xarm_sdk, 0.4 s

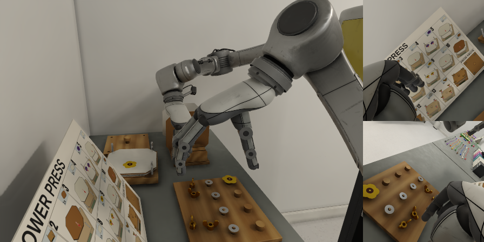R 556 -104 126, 1 0 -100, -29 96 0, 34, tips 13 16 134, 17 85 136, 7 47 80, -11 43 71. L 519 218 257, 0 0 -100, -100 0 0, 104, tips 9 10 133, 25 -112 135, 6 -113 135, -11 -113 131. Base. Camera 599 571 454, -5 -94 -33, -100 5 2
right.set_servo_cartesian([555.9, -103.7, 125.5, -179.8, 0.5, -162.9])
right.set_gripper_position(275)
right.move_thumb(12.9, 16.2, 134.0)
right.move_index(16.6, 84.8, 135.7)
right.move_middle(7.1, 47.1, 79.9)
right.move_ring(-10.7, 43.4, 71.2)
left.set_servo_cartesian([519.1, 217.8, 257.3, 179.8, -0.1, -90.0])
left.set_gripper_position(850)
left.move_thumb(8.8, 10.0, 133.1)
left.move_index(24.9, -112.4, 134.9)
left.move_middle(6.5, -112.6, 135.3)
left.move_ring(-11.3, -113.2, 131.3)
base.move(0.0, 0.0, 0.0)

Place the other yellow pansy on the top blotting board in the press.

right.set_servo_cartesian([458.5, -82.6, 107.5, -180.3, 0.0, -159.4])
right.set_gripper_position(277)
right.move_thumb(12.5, 15.6, 134.0)
right.move_index(16.6, 85.0, 135.7)
right.move_middle(7.1, 47.1, 80.0)
right.move_ring(-10.7, 43.4, 70.7)
left.set_servo_cartesian([519.2, 218.0, 257.3, 179.8, -0.1, -90.0])
